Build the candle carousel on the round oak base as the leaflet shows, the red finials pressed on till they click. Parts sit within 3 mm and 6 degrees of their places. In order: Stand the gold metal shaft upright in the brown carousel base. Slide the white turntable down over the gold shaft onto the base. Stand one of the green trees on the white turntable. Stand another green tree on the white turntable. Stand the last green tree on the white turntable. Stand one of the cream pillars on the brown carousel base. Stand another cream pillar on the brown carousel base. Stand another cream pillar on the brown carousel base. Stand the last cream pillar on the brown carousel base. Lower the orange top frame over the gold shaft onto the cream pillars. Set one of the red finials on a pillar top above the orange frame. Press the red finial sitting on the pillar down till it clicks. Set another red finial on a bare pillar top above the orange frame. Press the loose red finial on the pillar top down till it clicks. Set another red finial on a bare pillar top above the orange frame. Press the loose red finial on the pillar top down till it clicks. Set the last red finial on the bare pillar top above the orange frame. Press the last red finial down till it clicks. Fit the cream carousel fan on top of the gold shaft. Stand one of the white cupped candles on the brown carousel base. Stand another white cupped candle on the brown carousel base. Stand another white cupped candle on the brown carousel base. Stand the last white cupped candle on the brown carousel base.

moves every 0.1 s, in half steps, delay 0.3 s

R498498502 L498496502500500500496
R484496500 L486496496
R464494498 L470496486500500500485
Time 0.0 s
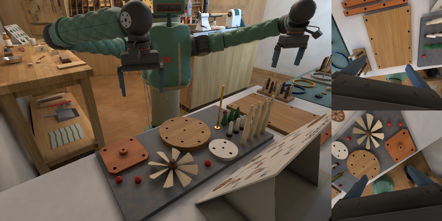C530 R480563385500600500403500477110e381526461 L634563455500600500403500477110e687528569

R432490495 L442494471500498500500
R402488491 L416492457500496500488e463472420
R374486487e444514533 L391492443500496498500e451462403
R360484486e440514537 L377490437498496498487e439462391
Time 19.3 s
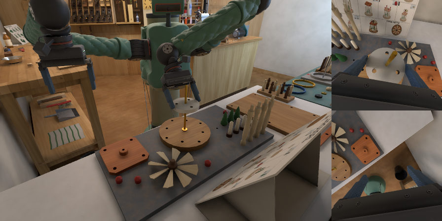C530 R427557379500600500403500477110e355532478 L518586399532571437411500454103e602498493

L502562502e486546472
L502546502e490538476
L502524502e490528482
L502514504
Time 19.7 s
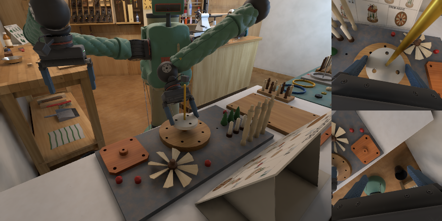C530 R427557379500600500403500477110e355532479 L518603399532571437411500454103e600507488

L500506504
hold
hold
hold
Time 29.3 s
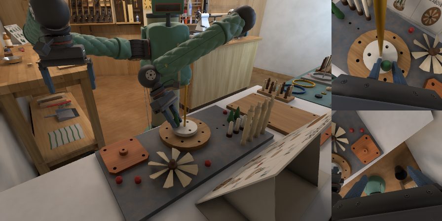C530 R427557379500600500403500477110e355531478 L510604399549582471446503416044e584515479

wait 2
L492482508
L482462514500502500500e478490500
L474434520500506500500e480474508
L476414524500512500500e490466514
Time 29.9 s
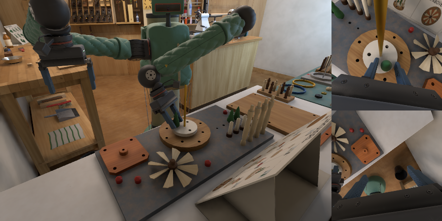C530 R427557379500600500403500477110e355531479 L510603399549582471446503416044e584514479

L492404522500522500500e514464520
L510406514500532500500e534464526
L524400510498540502500e554462533
L532396512498546502500e568466537
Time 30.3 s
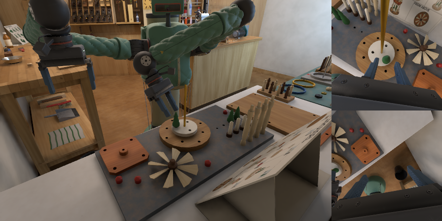C530 R427557379500600500403500477110e355531478 L505587403547582466438503422044e585505484

L540394514500550500500e582474541
L548408516500550500500e590486543
L562434521500552502500e606502545
L578462525500554502500e622522547
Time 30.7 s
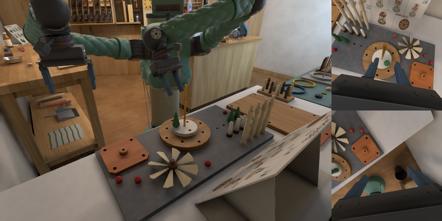C530 R427557379500600500403500477110e355531478 L511567405533582453416502446044e601495494

L590496529500554500500e632542547
L590526531500550500500e626560545
L588542533500548502500e622570547
L588552533500550502500e621578553
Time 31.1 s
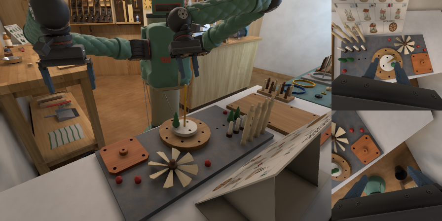C530 R427557379500600500403500477110e355532478 L526558410512582444402502481044e627497506

L586552533500550502500e611582555
L586554535500550500500e605586559
L588552535500550500500e597586563
L588552537502550500500e585584563
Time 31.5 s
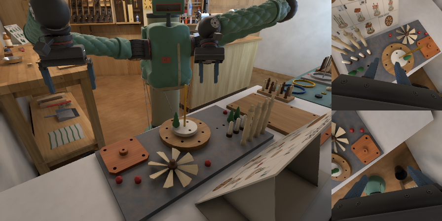C530 R427557379500600500403500477110e355532479 L544569416491582443401501517044e653511519

L586552535502548502500e575584563
L586554537500548502500e567584563
L588556537500550500500e559582561
L586556537500550500500e551580557
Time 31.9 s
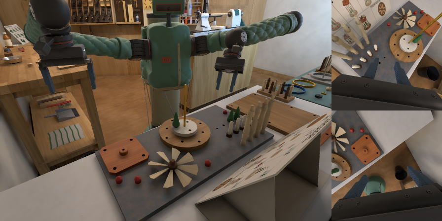C530 R427557379500600500403500477110e355532479 L563580423471582450414501551044e672527535

L576556533500544502500e536568546
L564556527500536500500e524560530
L538552518500522500500e514544514
L514544508
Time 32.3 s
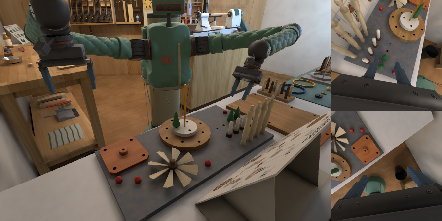C530 R427557379500600500403500477110e355532479 L580592430456582463436500577044e684542549

L502530502
L500518502
hold
L500500502
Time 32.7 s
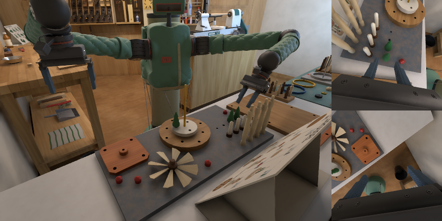C530 R427557379500600500403500477110e355532479 L585602432452582467444500583044e686549552

L500498502
hold
hold
L490516496
L480534488502502498500
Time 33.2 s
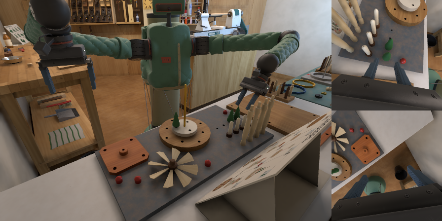C530 R427557379500600500403500477110e355532479 L585603432452582467443500582044e686549552

L474546482
L474544482e482512456
L480532488e484508464
L488514496
